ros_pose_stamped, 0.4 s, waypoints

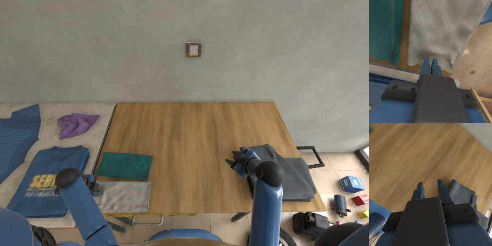R 427 -206 1000, 61 21 -77, 65 -69 32, 36. L 330 415 837, 6 -1 -100, -100 -5 -6, 8. Base. Head 0 52. Camera 106 0 1650, 62 0 -78, 0 -100 0
right_pose: {position: {x: 0.4272, y: -0.2056, z: 0.9998}, orientation: {x: 0.854, y: 0.393, z: 0.341, w: 0.033}}
right_gripper: {position: 0.0361}
left_pose: {position: {x: 0.3302, y: 0.4151, z: 0.8371}, orientation: {x: -0.725, y: 0.688, z: -0.024, w: 0.015}}
left_gripper: {position: 0.0083}
base: {forward: 0.0000, left: 0.0000, turn_left: 0.000}
head: {pan: -0.001, tilt: 0.902}

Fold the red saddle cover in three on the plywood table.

right_pose: {position: {x: 0.4271, y: -0.2058, z: 0.9999}, orientation: {x: 0.854, y: 0.393, z: 0.341, w: 0.032}}
left_pose: {position: {x: 0.3465, y: 0.3927, z: 0.8959}, orientation: {x: -0.778, y: 0.619, z: -0.091, w: 0.055}}
left_gripper: {position: 0.0125}
base: {forward: -0.0001, left: 0.0000, turn_left: 0.000}
head: {pan: -0.003, tilt: 0.903}
